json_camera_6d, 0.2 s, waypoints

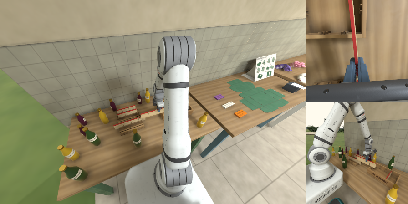R 45 65 826, 2 70 72, 33 67 -67, 4. Base. Camera 769, 0 -71 -71
{"arm": {"position": [0.045, 0.065, 0.826], "rotation": [0.944, -0.251, 0.213, 0.328, 0.670, -0.666], "gripper": 0.004}, "base": [0.000, 0.000, 0.000]}

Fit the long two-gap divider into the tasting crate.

{"arm": {"position": [0.094, 0.048, 0.842], "rotation": [0.952, -0.246, 0.182, 0.303, 0.678, -0.670], "gripper": 0.000}, "base": [0.000, 0.000, 0.000]}
